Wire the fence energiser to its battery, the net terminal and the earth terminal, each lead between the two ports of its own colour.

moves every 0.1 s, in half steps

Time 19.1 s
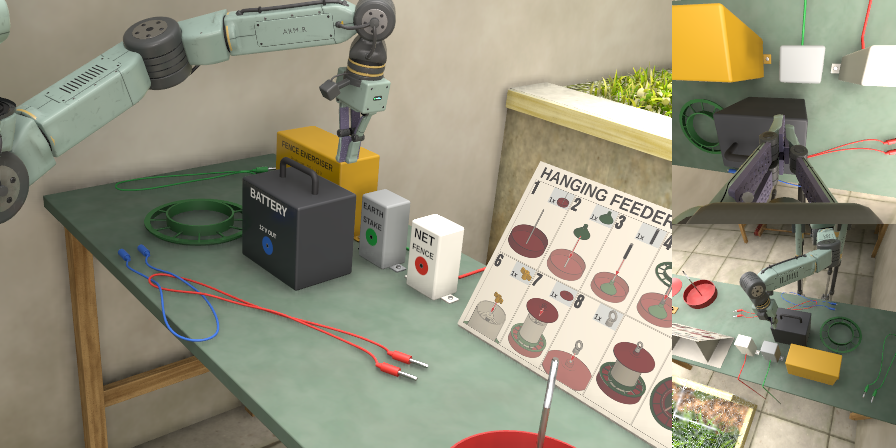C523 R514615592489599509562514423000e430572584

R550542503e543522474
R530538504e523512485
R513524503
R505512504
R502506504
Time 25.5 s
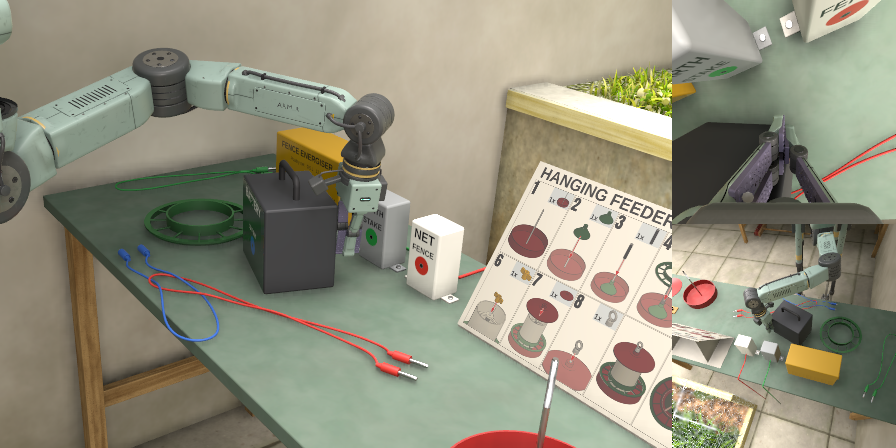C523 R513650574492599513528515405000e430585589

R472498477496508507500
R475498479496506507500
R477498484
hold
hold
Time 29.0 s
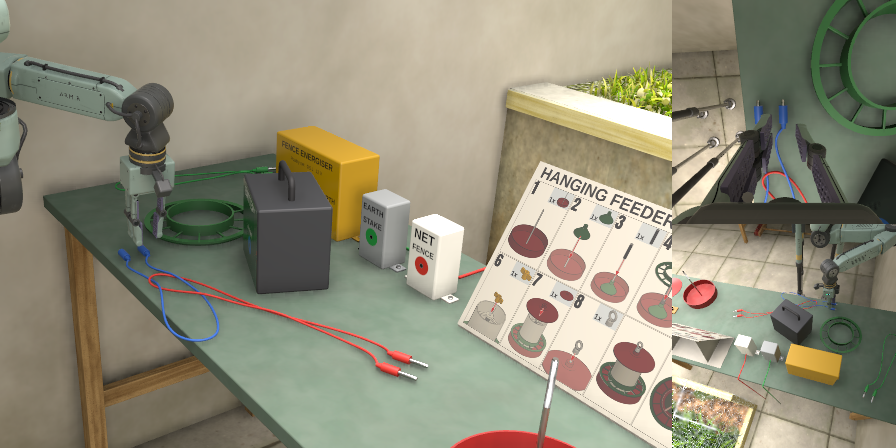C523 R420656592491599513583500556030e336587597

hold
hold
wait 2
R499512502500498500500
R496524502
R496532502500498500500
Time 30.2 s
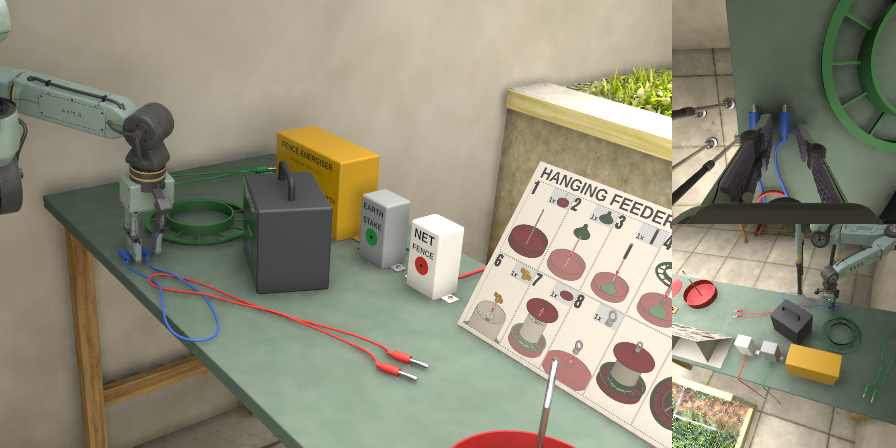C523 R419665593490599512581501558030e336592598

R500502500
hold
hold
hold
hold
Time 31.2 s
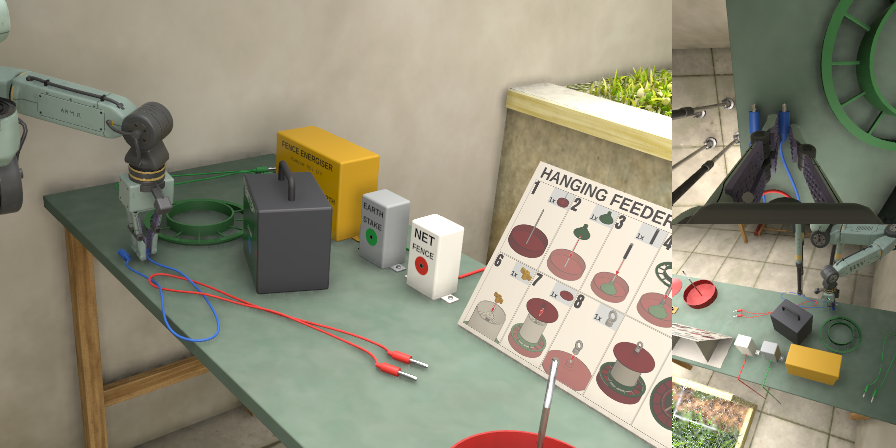C523 R419663593491599513581500558013e336591597

R520446488502526501500
R530446483499548502500
R531456482499566502500
R530464483500572500500
R530472483500574500500e506502505
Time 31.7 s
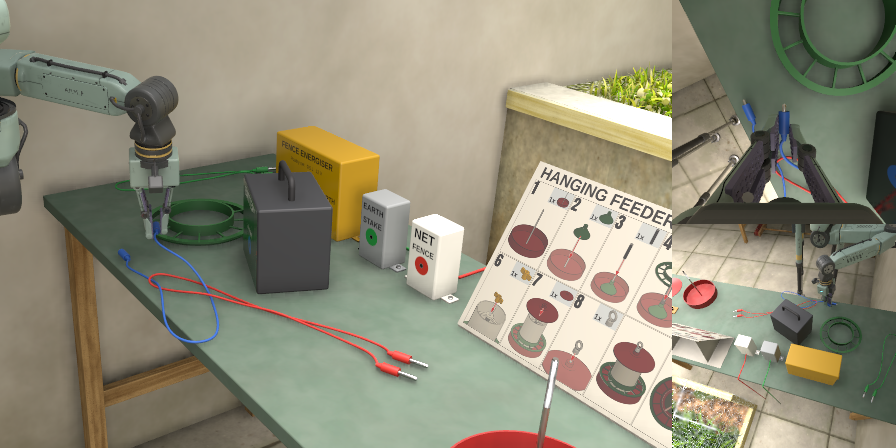C523 R426651589497599516598500518013e340587598

R531476482500574500500e510502506
R534480481500576500500e514508509
R535484480497576500500e517516511
R535492480497574500500e517518511
R538498480500576500500
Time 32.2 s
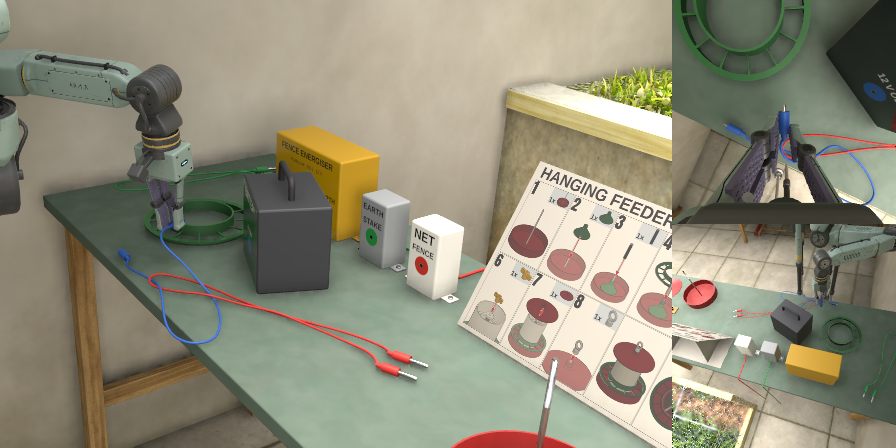C523 R435646584507599513587500452013e344589601

R538504480501576498500
R538508480500574500500
R537512484500570500500
R537514487500562500500e531522513
R543518489498548499500e537516512
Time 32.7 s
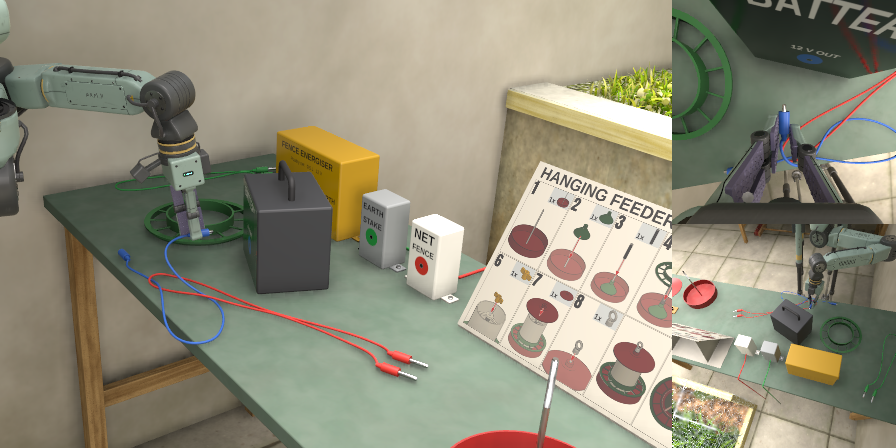C523 R445648579514599507540501408013e351596605

R549522492500534500500
R547520497500518500500
R534512503
R520506504
R509504502
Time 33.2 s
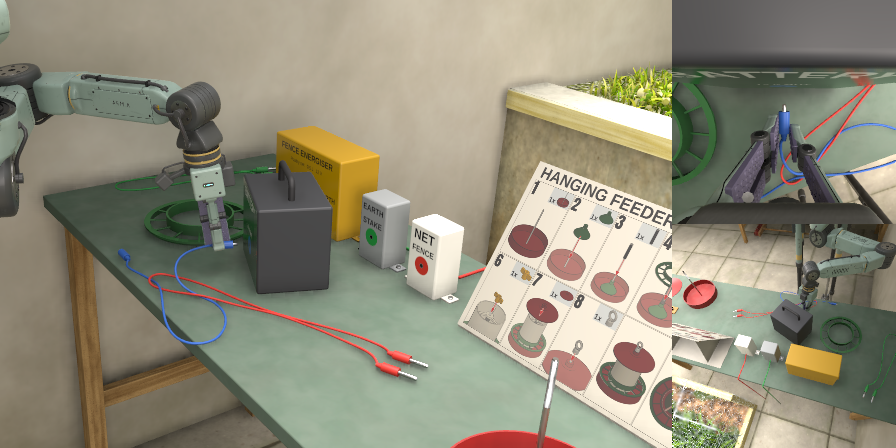C523 R455652579514599504525500403013e362599607

R503502500
hold
hold
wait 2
R504502501
R509502505501498498500
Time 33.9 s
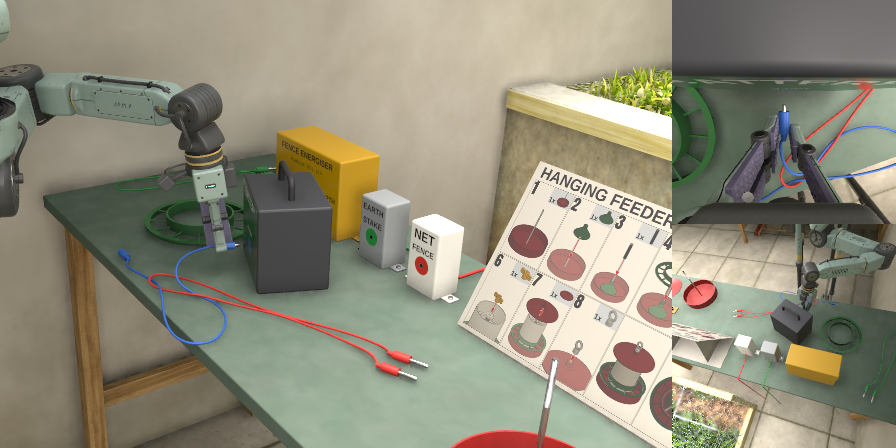C523 R456653579515599504525500403013e362599608

R512502505
R512502505
R512502505
R510500503
R512498502
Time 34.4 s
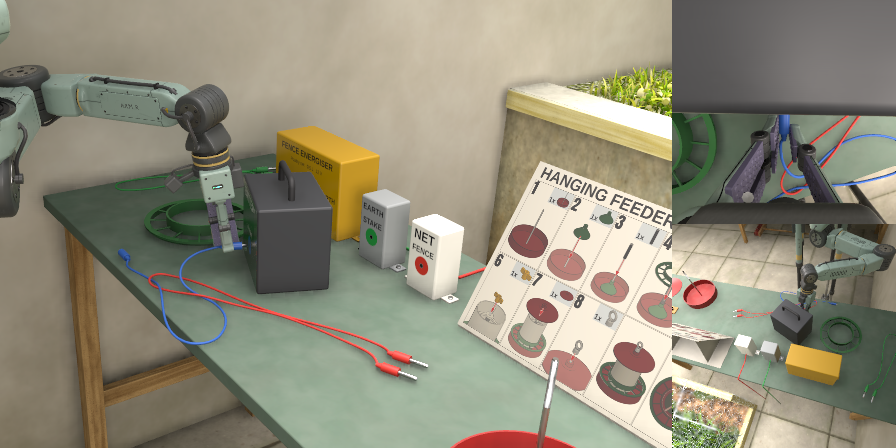C523 R458653580515599505526500403013e365599608

R513498503
R513498503
R513498503
R513498503
R513498503
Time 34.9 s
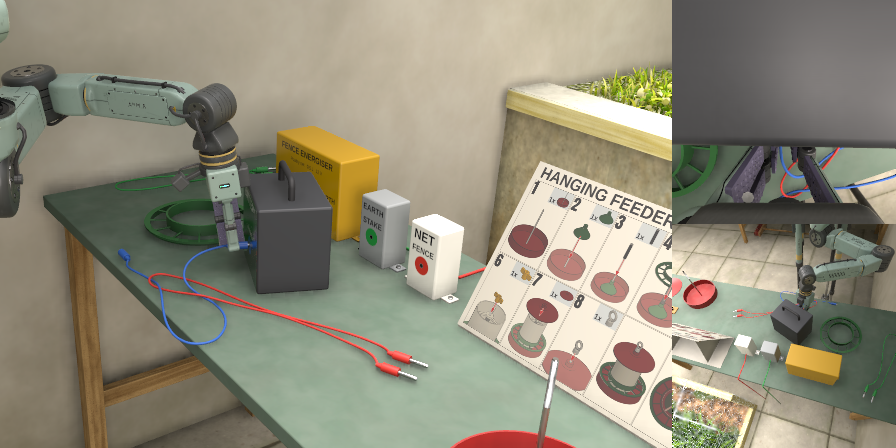C523 R461653581514599504526501403013e368599608

R515500504500498497500
R517500504
hold
hold
R506500502
R502500501
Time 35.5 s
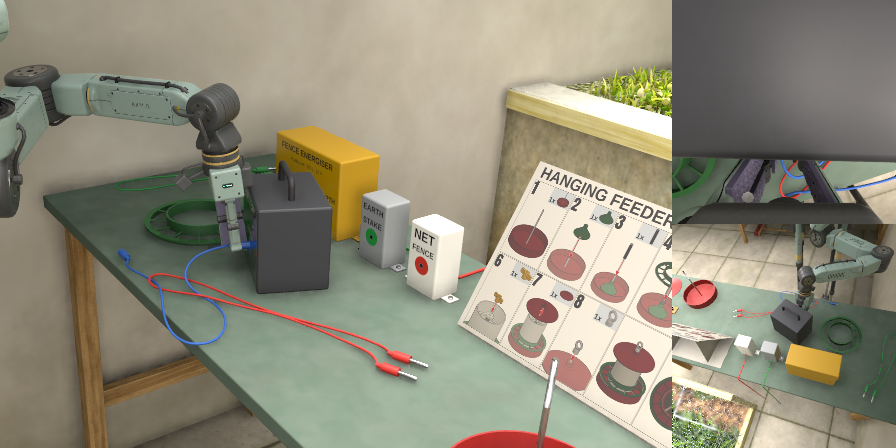C523 R462653581514599504527500404013e369599608

R497500500
hold
R496498499
hold
hold
R500500500
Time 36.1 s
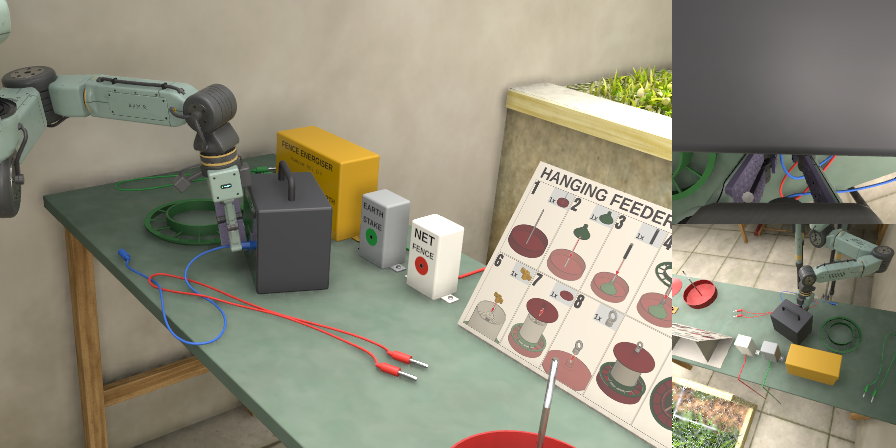C523 R462653581515599504527500404013e368600608

hold
hold
hold
R497500500500500500517
hold
hold
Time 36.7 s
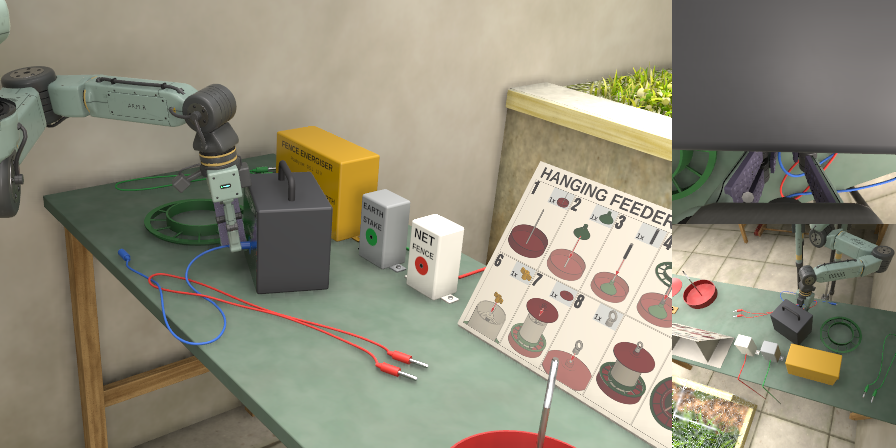C523 R462653581515599504527500404018e367600608

hold
hold
hold
R496494499
R481480497
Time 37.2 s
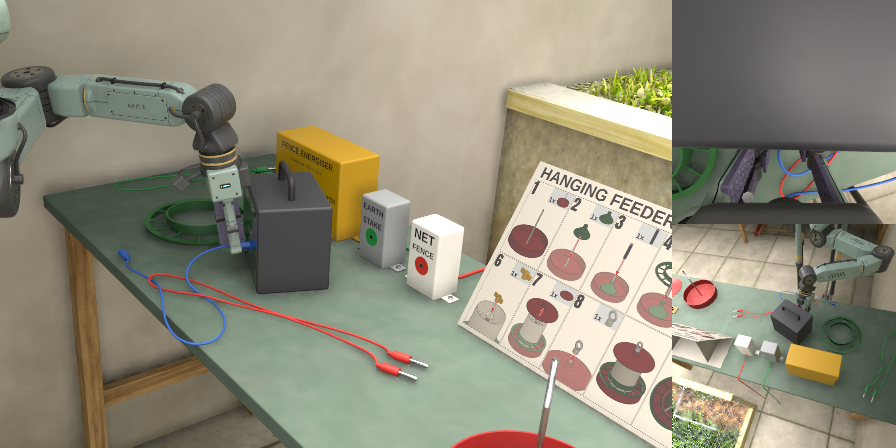C523 R461652581515599504527500404030e367600608

R466464497500494500500
R452452501500476500500
R448454506500458500500
R447470507499442502500e455464485
R450488507499434502500e460466485
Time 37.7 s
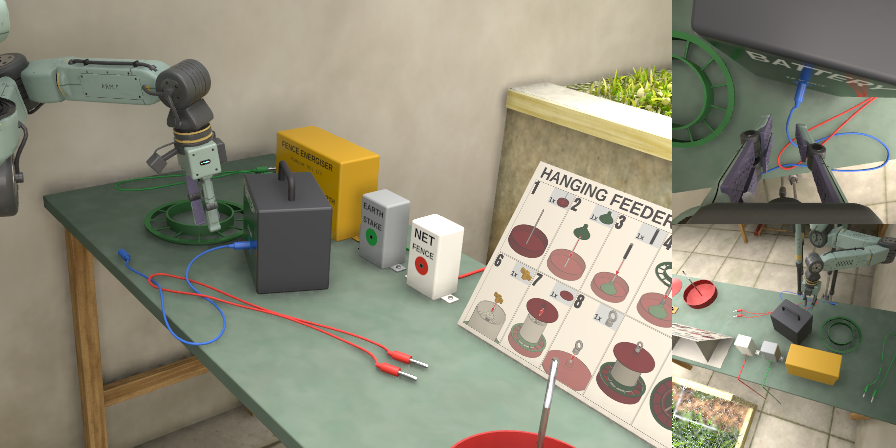C523 R449642581514599508552500415030e356593606

R451496506499432502500e463472485
R451498506500432500500e466478484
R451500509500430500500e467476483
R451502509499430502500e467476483
R452504507499432502500e470478483
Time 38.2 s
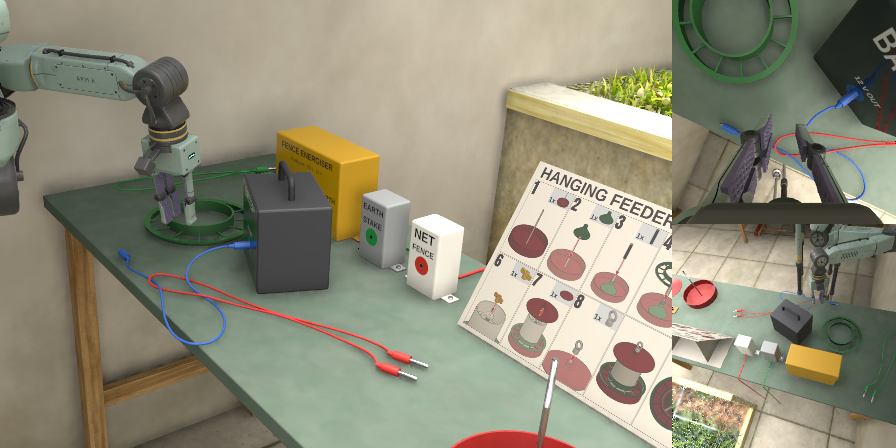C523 R438642583507599514590500457030e346587601

R452504507500432500500e469480481
R451506508500430500500e467480480
R454510508499430502500
R454514508499430502500
R457516508500436500500
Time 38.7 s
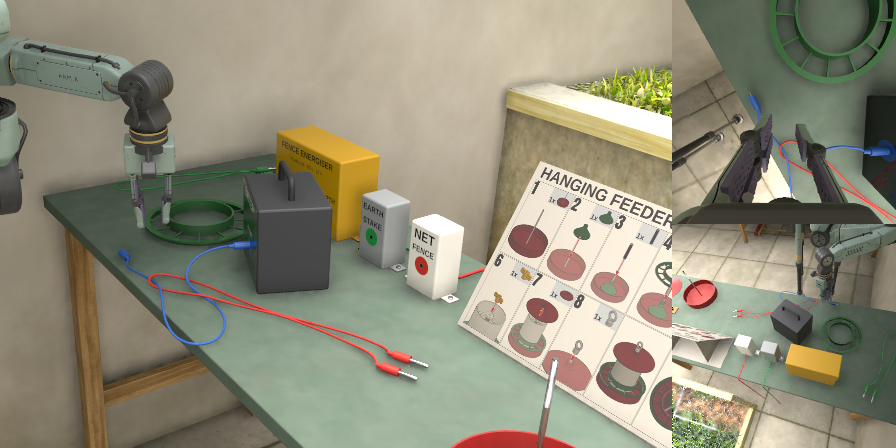C523 R424644585496599515597500525030e338582596

R457520508500442500500
R457526508500450500500
R457534508500466500500e466506479
R461538506500482500500e466508479
R473534504e479514488
